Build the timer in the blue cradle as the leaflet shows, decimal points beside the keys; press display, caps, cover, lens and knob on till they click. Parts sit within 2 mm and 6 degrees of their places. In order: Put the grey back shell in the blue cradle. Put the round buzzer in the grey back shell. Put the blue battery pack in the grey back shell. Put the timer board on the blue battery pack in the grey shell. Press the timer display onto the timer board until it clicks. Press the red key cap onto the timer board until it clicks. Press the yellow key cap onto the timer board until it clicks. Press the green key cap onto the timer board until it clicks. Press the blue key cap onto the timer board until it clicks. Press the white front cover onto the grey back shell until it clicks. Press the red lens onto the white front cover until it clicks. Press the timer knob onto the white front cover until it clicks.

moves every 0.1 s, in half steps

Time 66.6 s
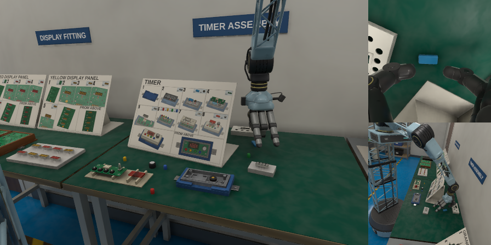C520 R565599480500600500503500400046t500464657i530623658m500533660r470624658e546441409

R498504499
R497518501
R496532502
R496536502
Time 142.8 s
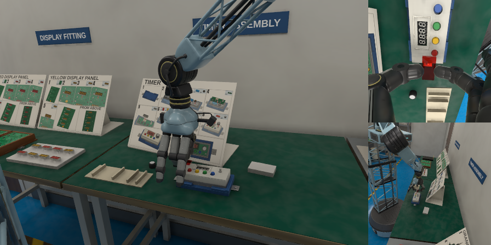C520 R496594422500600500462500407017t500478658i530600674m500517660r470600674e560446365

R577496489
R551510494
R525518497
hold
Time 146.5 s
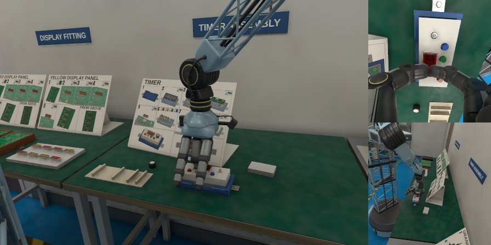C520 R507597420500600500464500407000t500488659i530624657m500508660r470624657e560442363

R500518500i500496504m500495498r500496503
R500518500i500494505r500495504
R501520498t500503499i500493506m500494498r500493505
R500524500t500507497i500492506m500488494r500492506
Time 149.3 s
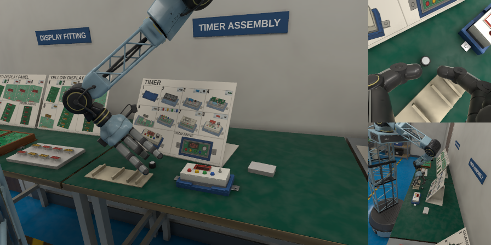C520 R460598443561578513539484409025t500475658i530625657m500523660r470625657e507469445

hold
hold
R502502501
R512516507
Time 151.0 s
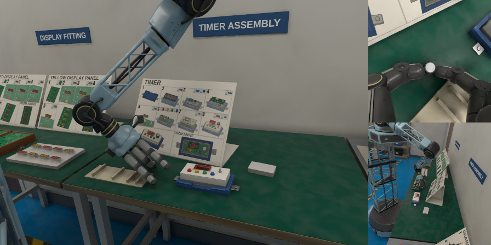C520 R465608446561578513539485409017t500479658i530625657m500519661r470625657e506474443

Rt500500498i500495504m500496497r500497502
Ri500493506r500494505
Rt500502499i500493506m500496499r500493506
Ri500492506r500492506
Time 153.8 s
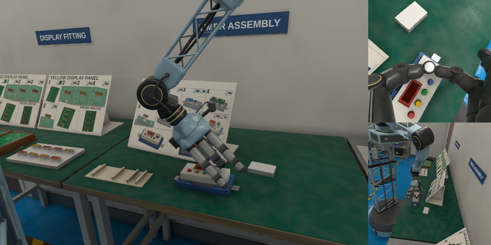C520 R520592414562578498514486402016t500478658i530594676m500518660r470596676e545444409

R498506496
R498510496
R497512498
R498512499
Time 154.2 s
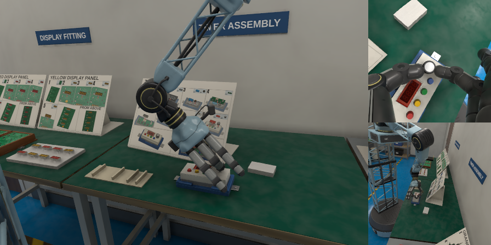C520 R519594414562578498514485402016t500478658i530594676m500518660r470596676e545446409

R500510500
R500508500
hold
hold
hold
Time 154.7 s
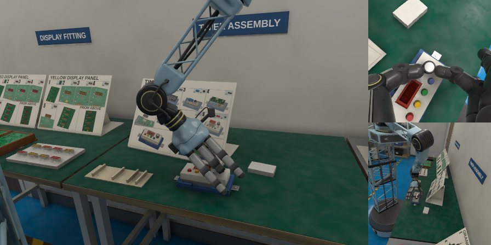C520 R519596414562578498514486402016t500478658i530594676m500518660r470596676e545448410

R500506500t500509495i500501500m500488494
R500512500t500512493m500482490
R500516500t500513493
R498518499m500481490r500499500
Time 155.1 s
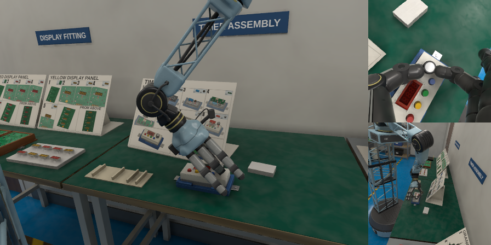C520 R519597414563578498514486402017t500479657i530595676m500519660r470596676e544449410

R499516497t500512494m500480489
Rr500499500
R499514497
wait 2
R499508497
R499504497t500509496m500484492
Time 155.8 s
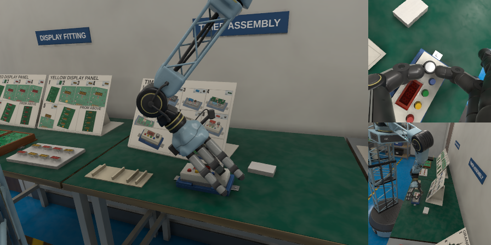C520 R519597414563578498515486402017t500479657i530595676m500519660r470594676e544449410

R499504497t500503499m500494498
Rt500500499m500500501
Rt500499500m500501500
Rt500499500
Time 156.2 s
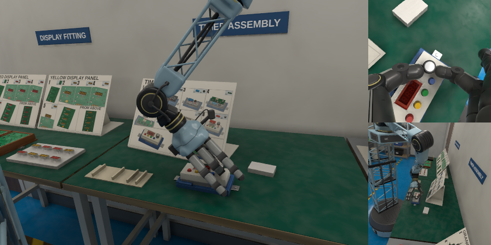C520 R519597414562578498515486402018t500478657i530595676m500519660r470594676e544449409

Rt500499500m500502500
R500500500t500497500m500503500
Rt500496500m500503500
Rt500498500i500504498r500504498
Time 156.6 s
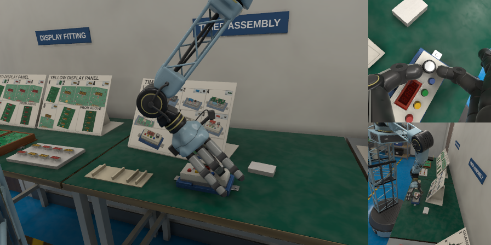C520 R519597414562578498514486402024t500475657i530595676m500522660r470595676e544450409

Ri500516491r500516492
R500494500t500500501i500517491r500520489
R495470497i500516490r500518488
R487444490502500501500t500499501i500514489m500502500r500513490
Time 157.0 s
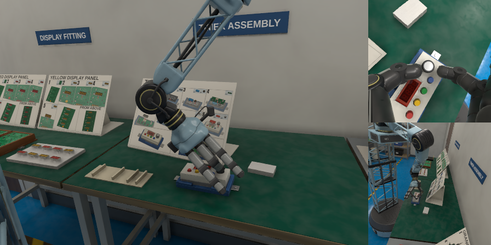C520 R518593413562578498515486402025t500475658i530614666m500523660r470615665e545447409

R469428474504500500500t500495500i500511491m500505500r500510492
R451422458507500500500t500492500i500508493m500508500r500507494
R439424450507500500500t500489500m500510500
R439430450507500500500t500488506m500511506r500502498
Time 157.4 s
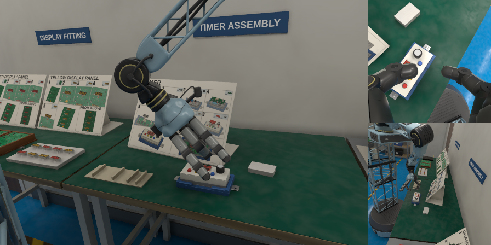C520 R508577405561579502515491402043t500466658i530624657m500532661r470623658e547440407

R451446461t500490509i500501499m500510509
R466462472503502499500
R482482487t500497504
R494494494
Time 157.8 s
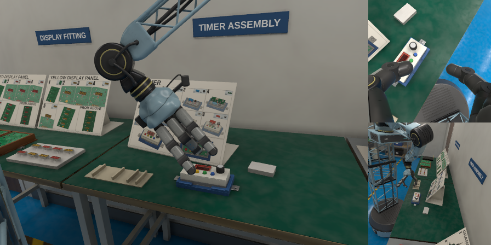C520 R502570400561579503514493401059t500458667i530624657m500540669r470624657e547440406

hold
hold
Rt500500499
hold
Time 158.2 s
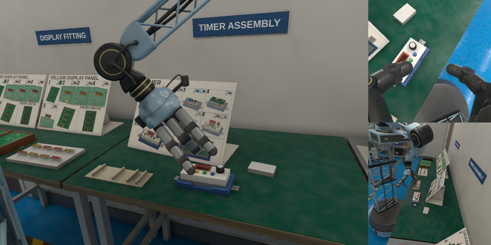C520 R502570400562579503514493401060t500458667i530624657m500540669r470624657e547440407

hold
hold
hold
hold
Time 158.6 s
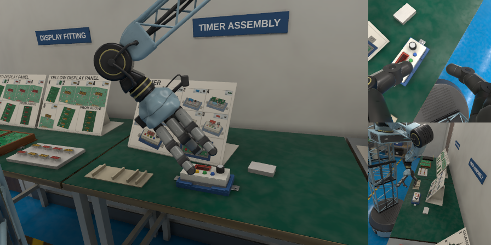C520 R502570400562579503514493401060t500458667i530624657m500540669r470624657e547440407

hold
hold
hold
hold
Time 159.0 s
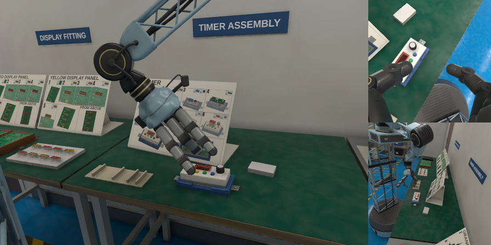C520 R502570400562579503514493401060t500458667i530624657m500540669r470624657e547440407

done
